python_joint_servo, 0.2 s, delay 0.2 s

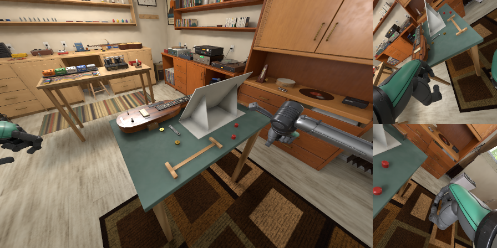R joints 63 65 -57 113 39 -99 93, 511 -354 903, 0 -1 -100, 58 -82 1, 3, tips 18 33 106, 18 57 108, 6 45 63, -10 43 56, -22 41 51. L joints 99 111 -81 111 119 -71 -45, 368 451 1005, 0 0 -100, -73 68 0, 13, tips 17 -27 106, 17 -67 108, 6 -43 74, -10 -40 66, -21 -39 59. Torso joints 225. Base. Head 0 30. Camera 155 0 1292, 78 0 -62, 0 -100 0
right.servo_j([1.091, 1.142, -0.995, 1.970, 0.685, -1.723, 1.619])
right.gripper.move(0.003)
right.move_thumb(0.018, 0.033, 0.106)
right.move_index(0.018, 0.057, 0.108)
right.move_middle(0.006, 0.045, 0.063)
right.move_ring(-0.010, 0.043, 0.056)
right.move_little(-0.022, 0.041, 0.051)
left.servo_j([1.722, 1.931, -1.420, 1.930, 2.071, -1.243, -0.788])
left.gripper.move(0.013)
left.move_thumb(0.017, -0.027, 0.106)
left.move_index(0.017, -0.067, 0.108)
left.move_middle(0.006, -0.043, 0.074)
left.move_ring(-0.010, -0.040, 0.066)
left.move_little(-0.021, -0.039, 0.059)
torso.move(0.225)
base.move(0.000, 0.000, 0.000)
head.move(0.000, 0.524)

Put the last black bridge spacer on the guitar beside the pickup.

right.servo_j([1.091, 1.142, -0.996, 1.965, 0.685, -1.720, 1.617])
right.gripper.move(0.000)
right.move_thumb(0.018, 0.036, 0.105)
right.move_index(0.020, 0.052, 0.105)
right.move_middle(0.006, 0.045, 0.064)
right.move_little(-0.021, 0.041, 0.052)
left.servo_j([1.722, 1.928, -1.418, 1.931, 2.068, -1.242, -0.784])
left.move_thumb(0.017, -0.028, 0.106)
left.move_index(0.017, -0.066, 0.107)
left.move_middle(0.006, -0.044, 0.073)
left.move_little(-0.021, -0.039, 0.060)
base.move(-0.054, 0.052, -0.028)
